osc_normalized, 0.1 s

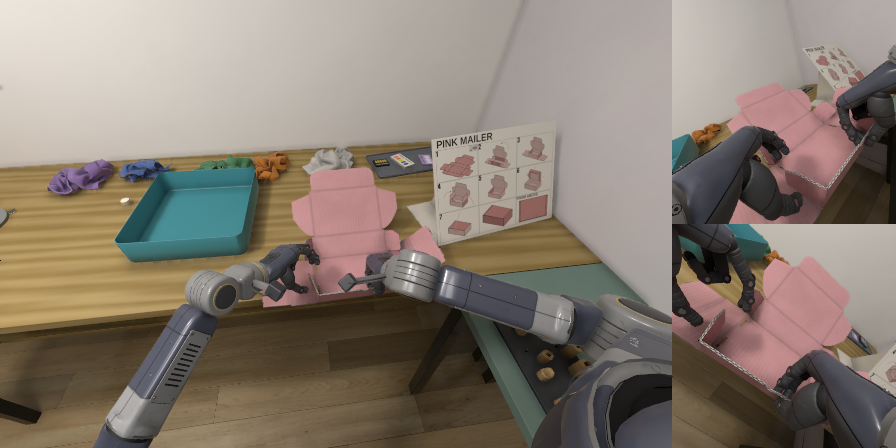R 459 -171 43, 1 0 -100, 100 -3 1, 0, tips 14 38 123, 23 50 124, 6 51 124, -10 43 56, -22 42 51. L 511 -21 66, 9 -50 -86, -84 43 -34, 55, tips 15 -12 124, 24 -82 126, 7 -82 125, -10 -40 66, -21 -39 59. Base. Head -10 43. Camera 114 -15 603, 71 -13 -69, -18 -98 0

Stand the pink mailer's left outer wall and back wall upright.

[0.002, -0.003, -0.001, 0.000, 0.000, 0.000, 1.00, 0.000, 0.000, 0.000, 0.000, 0.000, 0.000, 0.000, 0.000, 0.000, 0.000, 0.000, 0.000, 0.000, 0.000, 0.000, 0.004, 0.120, 0.006, 0.000, 0.000, 0.000, -0.61, 0.000, 0.044, 0.000, 0.000, -0.044, 0.000, 0.000, -0.044, 0.000, 0.000, 0.000, 0.000, 0.000, 0.000, 0.000, 0.000, 0.000, 0.000, 0.000, 0.000]
